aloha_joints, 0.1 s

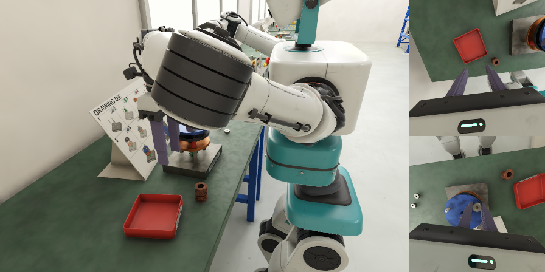R joints 115 15 -102 100 -67 81 100, 393 -9 1020, 0 0 -100, 33 95 0, 24. L joints 136 55 -118 119 118 -88 54, 365 240 1066, 0 0 -100, -6 -100 0, 54. Torso joints 368. Base. Camera 112 724 1394, 28 -84 -47, -96 -29 -5
[2.377, 0.956, -2.057, 2.084, 2.051, -1.539, 0.946, 0.42, 1.999, 0.255, -1.773, 1.746, -1.175, 1.422, 1.750, 0.19, 0.368, 0.000, 0.000, 0.000]

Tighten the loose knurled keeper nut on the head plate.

[2.376, 0.955, -2.057, 2.084, 2.050, -1.538, 0.945, 0.42, 2.053, 0.242, -1.837, 1.746, -1.126, 1.367, 2.232, 0.00, 0.368, 0.000, 0.000, 0.000]
